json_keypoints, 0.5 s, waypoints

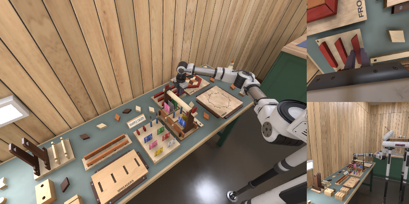R 834 -36 47, 0 0 -100, -100 1 0, 17. Base. Camera 258 570 809, 58 -37 -72, -57 -82 -4
{"arm": {"points": [833.7, -35.3, 167.4, 852.0, -35.9, 47.4, 815.1, -35.6, 47.4]}, "base": [0.0, 0.0, 0.000]}

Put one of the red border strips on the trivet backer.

{"arm": {"points": [772.6, -88.6, 213.4, 787.0, -87.5, 93.3, 757.2, -90.2, 93.5]}, "base": [-0.1, 0.1, 0.000]}
